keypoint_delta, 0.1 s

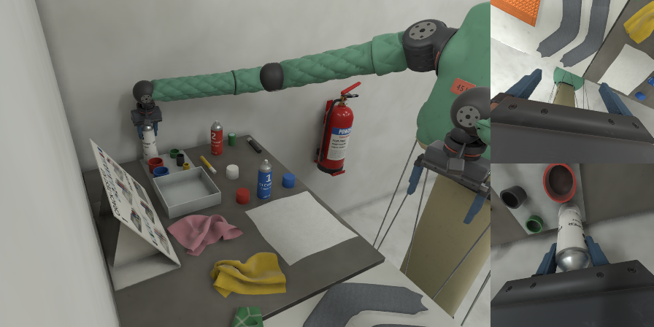R -380 696 1272, -12 97 23, -88 0 -47, 51. L 426 454 570, 0 100 0, -65 0 76, 110. Base. Camera 838, 2 55 84, 100 -3 0

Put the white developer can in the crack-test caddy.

R500512500492501495510500504 L500500500 B500500500
